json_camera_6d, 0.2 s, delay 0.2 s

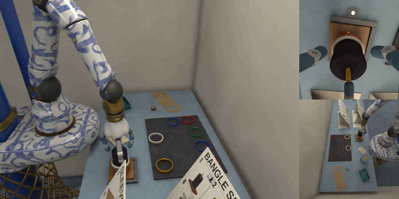R -112 192 799, 3 87 49, 95 12 -27, 76, tips 0 -46 146, 40 23 147, -40 23 147. Base. Camera 673, -2 -87 -50
{"arm": {"position": [-0.112, 0.192, 0.799], "rotation": [0.297, -0.479, 0.826, 0.954, 0.120, -0.274], "gripper": 0.076, "thumb": [0.000, -0.046, 0.146], "index": [0.040, 0.023, 0.147], "middle": [-0.040, 0.023, 0.147]}, "base": [0.000, 0.000, 0.000]}

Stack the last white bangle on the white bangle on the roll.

{"arm": {"position": [-0.075, 0.123, 0.816], "rotation": [0.347, -0.485, 0.803, 0.933, 0.093, -0.347], "gripper": 0.079, "thumb": [0.000, -0.047, 0.146], "index": [0.041, 0.024, 0.147], "middle": [-0.040, 0.023, 0.147]}, "base": [0.000, 0.000, 0.000]}
